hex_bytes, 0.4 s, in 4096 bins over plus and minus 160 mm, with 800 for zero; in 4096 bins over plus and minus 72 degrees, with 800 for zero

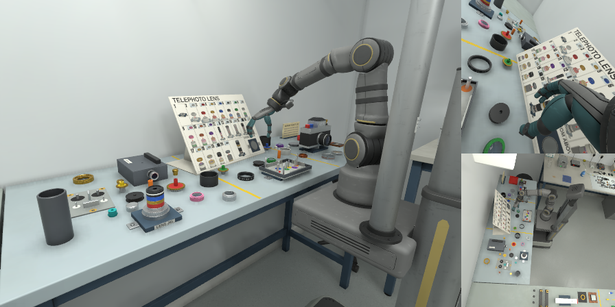R 119 196 978, 0 100 0, -100 0 0, 56, tips 13 5 105, 20 73 106, 5 73 105. Base. Camera 314, 0 27 96, 100 -2 0

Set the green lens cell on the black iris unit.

758636AEC7FC8008024EC800800800800800800800800800800800800
